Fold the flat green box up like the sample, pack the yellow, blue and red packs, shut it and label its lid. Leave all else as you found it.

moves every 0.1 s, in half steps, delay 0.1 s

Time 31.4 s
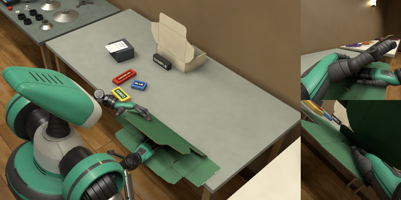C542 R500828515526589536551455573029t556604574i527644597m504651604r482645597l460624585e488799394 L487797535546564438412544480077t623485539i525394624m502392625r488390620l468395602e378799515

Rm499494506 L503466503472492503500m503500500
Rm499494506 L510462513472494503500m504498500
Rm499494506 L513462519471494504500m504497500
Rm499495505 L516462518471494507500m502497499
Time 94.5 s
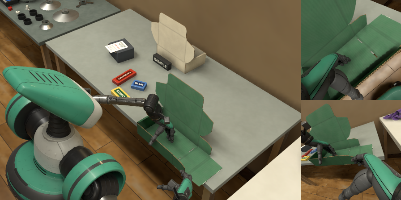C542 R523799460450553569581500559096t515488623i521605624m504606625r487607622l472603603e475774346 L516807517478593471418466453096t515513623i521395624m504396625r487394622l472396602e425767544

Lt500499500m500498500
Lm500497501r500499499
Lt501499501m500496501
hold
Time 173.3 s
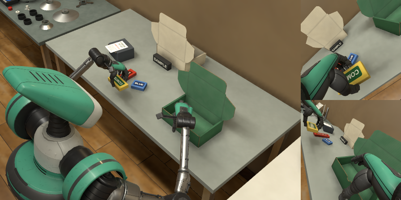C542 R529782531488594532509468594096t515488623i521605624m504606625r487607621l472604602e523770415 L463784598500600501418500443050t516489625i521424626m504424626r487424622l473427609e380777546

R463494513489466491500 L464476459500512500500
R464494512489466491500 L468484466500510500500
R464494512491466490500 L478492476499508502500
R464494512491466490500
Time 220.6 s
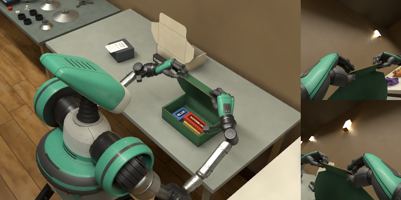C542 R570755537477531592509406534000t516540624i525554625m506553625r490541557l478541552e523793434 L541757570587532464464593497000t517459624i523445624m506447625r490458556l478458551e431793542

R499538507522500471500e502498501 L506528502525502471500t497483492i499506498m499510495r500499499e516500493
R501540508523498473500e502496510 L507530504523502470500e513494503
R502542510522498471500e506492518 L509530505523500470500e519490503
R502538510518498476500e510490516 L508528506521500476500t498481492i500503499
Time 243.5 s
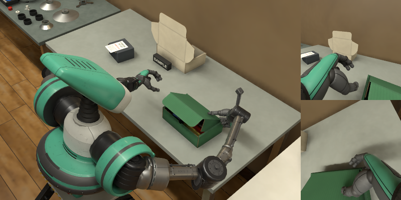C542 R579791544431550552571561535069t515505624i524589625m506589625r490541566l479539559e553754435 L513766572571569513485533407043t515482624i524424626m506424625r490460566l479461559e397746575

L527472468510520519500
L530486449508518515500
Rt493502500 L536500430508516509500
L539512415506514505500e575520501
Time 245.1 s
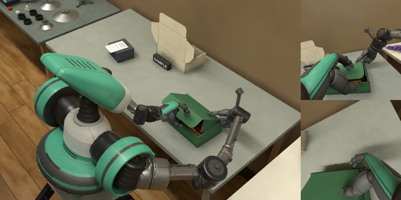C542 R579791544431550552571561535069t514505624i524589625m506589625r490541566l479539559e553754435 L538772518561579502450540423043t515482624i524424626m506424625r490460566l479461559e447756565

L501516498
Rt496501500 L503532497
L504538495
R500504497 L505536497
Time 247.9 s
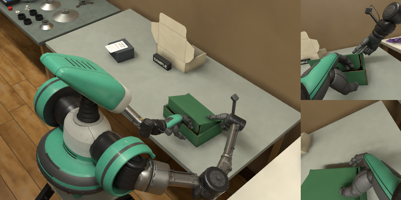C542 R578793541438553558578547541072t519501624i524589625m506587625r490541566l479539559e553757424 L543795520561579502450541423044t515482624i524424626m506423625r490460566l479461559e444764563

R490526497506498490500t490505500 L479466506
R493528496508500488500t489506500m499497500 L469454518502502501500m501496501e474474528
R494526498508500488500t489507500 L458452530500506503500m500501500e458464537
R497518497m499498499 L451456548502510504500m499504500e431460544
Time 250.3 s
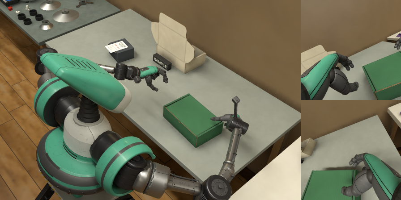C542 R582786534443555561582537544069t515505625i524589625m506589625r490540566l479539559e554756416 L515772575552585502430544444043t515482624i524424626m506424625r490460566l479461559e389737574

hold
L500500500
hold
R496498499500498497500t500505500i500494500m500494500 L494500508501500498500t500505500i500494500m500494500
R487494500500492494500t500511500i500488500m500489500 L482500518505498497500t500510500i500490500m500490500
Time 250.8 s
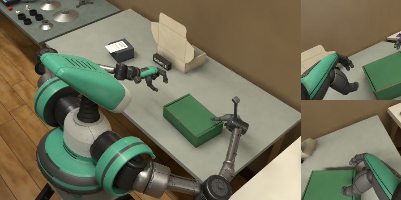C542 R581786534443555561582536544068t515505625i524588625m506588625r490540566l479539559e554756416 L515772576552585503430545444045t515483624i524423626m506423625r490460566l479461559e388737574

R476488501498486490500t500511500i500488500m500488500e504488498 L466500534512494495500
R467484501497480485500t500511500i500488500m500488500 L451500548516494493500
R460480500497476482500t500510500i500488500m500488500 L441502560521494491500m500498500
R455478501497472479500t500510500i500490500m500489500 L433502566525492490500
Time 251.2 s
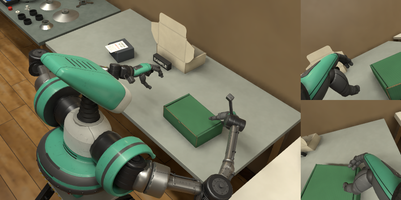C542 R575784534441562552578529555038t515519625i524572625m506573625r490540566l479539559e554753415 L505772586556581515435554447062t515492624i524415626m506415625r490460566l479461559e378735569

R453478502497470476500t500509500i500495500m500495500 L430502569526490488500
R452478501495470478500t500504500i500497500m500497500 L432502571526490488500
R451476503497472479500t500500499i500499500 L431502572525492490500
R449480504497472479500t501505498i499496499m500496499r500500499 L431502572525492490500
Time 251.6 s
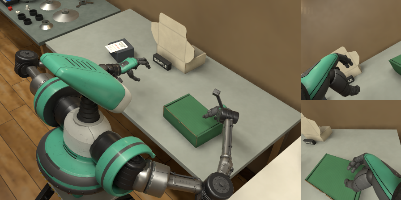C542 R564779534443573537569517571025t515526625i524566625m506566625r490540566l479539559e555751416 L490772602561572534443569455063t515492624i524415626m506414625r490460566l479461559e367731562

R445486506497474482500t500502500i500499500m500499500r499500500 L431502572526490488500e471498475
R438498508497478485500t500505499i500498499m500499499r500500499e502494507 L433502572526490488500e477504478
R433514511499486489500t500509498i500496499m500497499r500500497l500501498 L436502569525492490500
R430518514500492494500t500499500i500501500m500501500r501500500l500500501 L440498564525492490500
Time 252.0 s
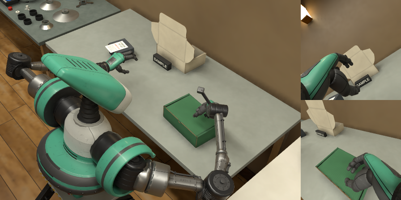C542 R551779535448581527559510580017t515532623i524563624m506564624r490540565l479539559e556750418 L475772618563559550452581466063t515492624i524415626m506414625r490460566l479461559e361731557

R434530512498496499500t500496501m500502501r500500501l500500501 L449506551519494493500
R448524511 L462502539515496495500
R467522508 L476500525510498495500
R482522509 L491498511504498498500
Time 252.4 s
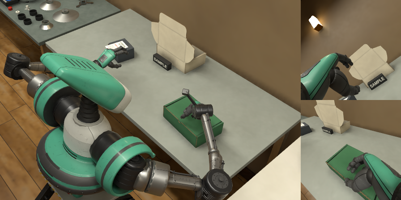C542 R540785538448581526557511581022t515528624i524565625m506566625r490540566l479539560e555753420 L466772628564549559457587474063t515492624i524415626m506414625r490460566l479461559e361731557

R491522508
R495522509 L501500498
R496520507
R497516503
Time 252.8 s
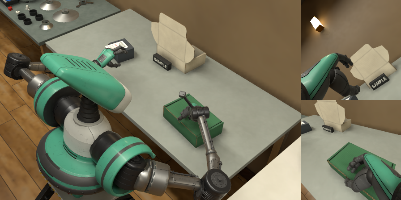C542 R538790540448581526557511581022t515528624i524565625m506566625r490540566l479539560e554755422 L466772628564549559457587474063t515492624i524415626m506414625r490460566l479461559e361731557

R500514500
R500514500
R498512499
hold
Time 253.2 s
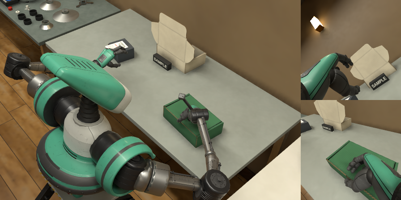C542 R538792540448581526557510581022t515528624i524565625m506565625r490540566l479539560e554757422 L466772628564549559457587474063t515492624i524415626m506414625r490460566l479461559e361731557

R501496496
R502480494
R510460488
R519446477e510470479
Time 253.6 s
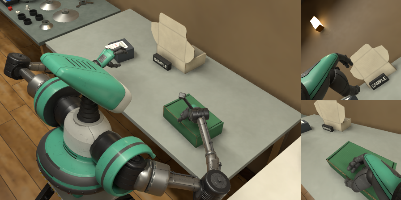C542 R539788539448581526557511581023t515528624i524565625m506566625r490540566l479539560e554755421 L466773628564549559457587474063t515492624i524415626m506414625r490460566l479461559e361731557

R530442462
R541448448
R550456438
R556462432
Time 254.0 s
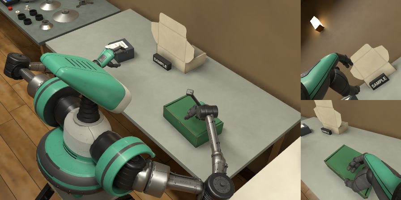C542 R548777528448581526557510581023t515528624i524565625m506566625r490540566l479539560e555749411 L466772628564549559457587474063t515492624i524415626m506414625r490460566l479461559e361731557

R561466428
R562468427
R558470429
R553472435
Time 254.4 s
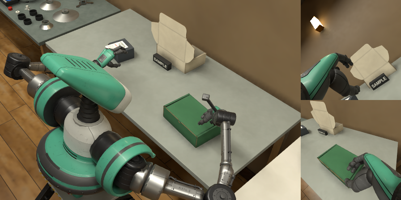C542 R561770512448581526557510581023t515528624i524565625m506566625r490540566l479539560e553745398 L466772628564549559457587474063t515492624i524415626m506414625r490460566l479461559e361731557

R545476447
R534482460
R521490476
R508496488
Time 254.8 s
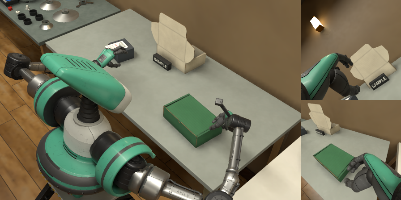C542 R568766503448581526557510581023t515528624i524565625m506566625r490540566l479539560e551742392 L466772628564549559457587474063t515492624i524415626m506414625r490460566l479461559e361731557

hold
R500500500
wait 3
L499498502
hold
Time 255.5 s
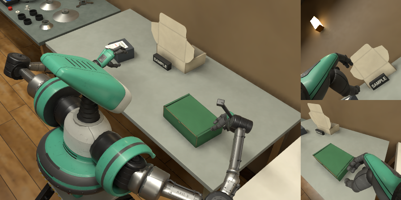C542 R569766503448581526557511581023t515528624i524565625m506566625r490540566l479539560e551742392 L466772628564549559457587474063t515492624i524415626m506414625r490460566l479461559e361731557

hold
hold
B500503500
B501511500
B501521499
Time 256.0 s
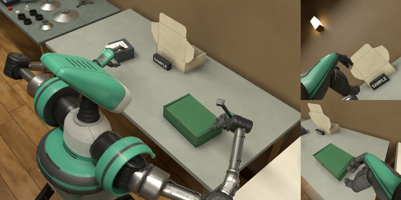C542 R568766504448581526557510581023t515528624i524565625m506566625r490540566l479539560e550742394 L465772629563549560457587474063t515492624i524415626m506414625r490460566l479461559e360731558

B501532499
B502541499
B503549499
B503553498
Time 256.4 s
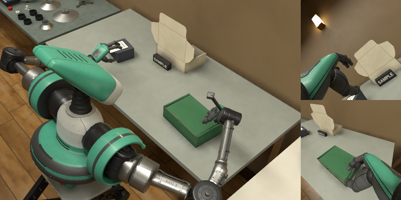C542 R557766517448581526557510581023t515528624i524565625m506566625r490540566l479539560e540742407 L455772643564549559457587474063t515492624i524415626m506414625r490460566l479461559e350731572

B502556498
B502556498
B503554498
B503549499
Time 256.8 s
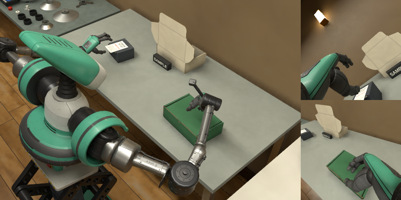C542 R542766536448582526558510581023t515528624i524565625m506566625r490540566l479539560e524742425 L441772662564549559457587474063t515492624i524415626m506414625r490460566l479461559e336731592

B502543499
B501535499
B501525499
B501514500
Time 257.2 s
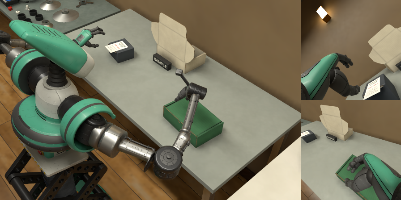C542 R533766549449582526558511581023t515528624i524565625m506566625r490540566l479539560e515742438 L432773675564549558457587474063t515492624i524415626m506414625r490460566l479461559e326731605

L504496495
hold
hold
hold
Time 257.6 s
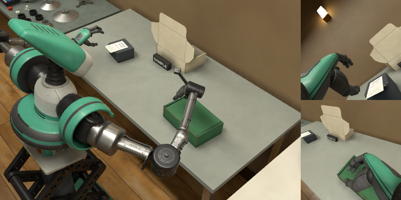C542 R533766549448581527558510581023t515528624i524565625m506566625r490540566l479539560e514742439 L432772675564549559457586474063t515492624i524415626m506414625r490460566l479461559e326731605

hold
hold
hold
hold
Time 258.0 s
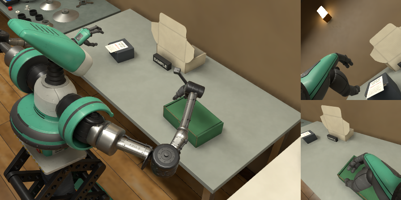C542 R533766549448581527558511581023t515528624i524565625m506566625r490540566l479539560e514742439 L432772676564549559457587474063t515492624i524415626m506414625r490460566l479461559e326731606

hold
hold
L491506495
L483512489
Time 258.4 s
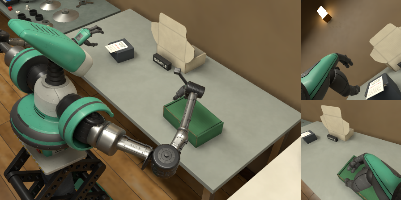C542 R533766549448581527558511581023t515528624i524565625m506566625r490540566l479539560e514742439 L431773675564549559457587474063t515492624i524415626m506414625r490460566l479461559e325731605

L483520489
L488526493
L500534500500502500500
L511536506
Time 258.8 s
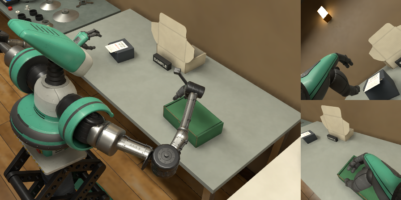C542 R533766549448581527558510581023t515528624i524565625m506566625r490540566l479539560e514742439 L429778674565549558457587475063t515492624i524415626m506414625r490460566l479461559e326731606

L515530510
L515522510
L509510505
L503502500
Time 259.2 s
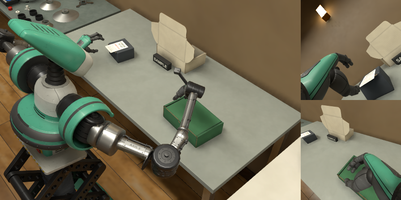C542 R533766549448581527558511581023t515528624i524565625m506566625r490540566l479539560e514742439 L432783676565549558457587475063t515492624i524415626m506414625r490460566l479461559e330733609

hold
hold
L506514505t500497500i500502500m500503500
L514530509t500494500i500505500m500505500
L521542512m500505500
